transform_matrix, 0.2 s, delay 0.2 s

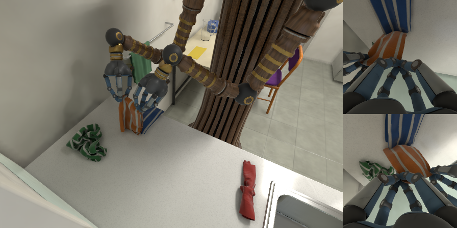R 589 -339 1108, 44 38 -81, 40 73 56, 3, tips 0 -9 179, 12 -2 180, -1 13 178, -9 1 180. L 571 -207 1106, 52 -24 -82, -59 60 -54, 2, tips 0 8 179, 12 1 178, -2 -14 177, -10 -2 178. Camera 936 250 1701, -53 -40 -75, -61 79 0
right matrix: -0.804 0.398 0.442 0.589 0.569 0.730 0.379 -0.339 -0.172 0.556 -0.813 1.108; gripper: 0.003; thumb: 0.000 -0.009 0.179; index: 0.012 -0.002 0.180; middle: -0.001 0.013 0.178; ring: -0.009 0.001 0.180
left matrix: -0.621 -0.585 0.522 0.571 -0.764 0.600 -0.235 -0.207 -0.175 -0.545 -0.820 1.106; gripper: 0.002; thumb: 0.000 0.008 0.179; index: 0.012 0.001 0.178; middle: -0.002 -0.014 0.177; ring: -0.010 -0.002 0.178

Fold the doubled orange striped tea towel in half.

right matrix: -0.803 0.395 0.447 0.563 0.569 0.730 0.378 -0.343 -0.178 0.558 -0.811 1.090; gripper: 0.000; thumb: 0.000 0.007 0.169; index: -0.013 0.000 0.164; middle: 0.000 -0.008 0.165; ring: 0.017 0.000 0.163
left matrix: -0.618 -0.579 0.531 0.545 -0.765 0.600 -0.236 -0.210 -0.182 -0.552 -0.814 1.088; gripper: 0.000; thumb: 0.000 -0.007 0.169; index: -0.008 0.000 0.165; middle: 0.001 0.006 0.165; ring: 0.012 0.000 0.164
